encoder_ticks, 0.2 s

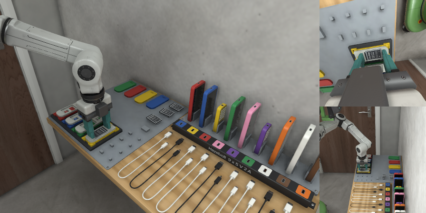R joints -75 83 117 111 -73 -68 48, 666 124 38, 0 0 -100, -100 -1 0, 54. Torso joints 510. Base. Camera 364 -412 544, 61 54 -58, 67 -74 2
1197,2990,3375,3310,1221,1271,2594,54,510,0,0,2048

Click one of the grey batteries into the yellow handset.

1183,2965,3355,3311,1236,1242,2361,20,509,0,0,2048
